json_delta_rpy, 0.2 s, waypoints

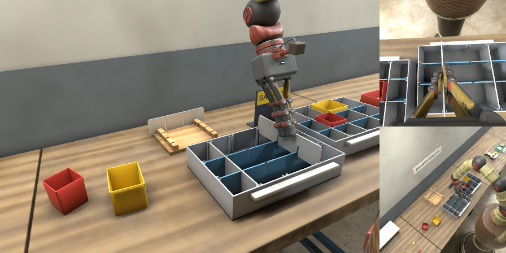R 450 -161 100, -45 9 -89, 18 98 1, 2. Camera 142 322 369, 75 -50 -43, -57 -82 -5

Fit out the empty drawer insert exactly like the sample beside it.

{"arm": {"position": {"x": -1.0, "y": 0.8, "z": -24.5}, "rotation": {"roll": 0.0, "pitch": -0.1, "yaw": 0.0}, "grip": 0.00}}
